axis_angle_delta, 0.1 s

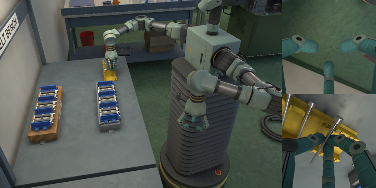R 507 -427 64, 0 0 -100, 17 98 0, 3, tips 0 -17 146, 6 2 147, -6 2 148. L 360 418 192, 0 1 -100, -58 -81 -1, 36, tips 0 26 132, 23 -13 132, -22 -13 132. Base. Camera 847 1094 942, -28 -77 -58, -94 35 -1

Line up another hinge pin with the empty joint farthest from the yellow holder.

right position: -2.5 6.2 1.7; rotation: 0.24 0.96 -0.13 0.1; gripper: 0.0; thumb: 0.0 0.4 -0.1; index: -0.8 -0.2 -0.4; middle: 0.9 -0.4 -0.5
left position: 0.0 0.0 0.0; gripper: 3.6; thumb: 0.0 0.1 0.0; index: 0.0 0.0 0.0; middle: 0.0 0.0 0.0
base: 0.0 0.0 0.0
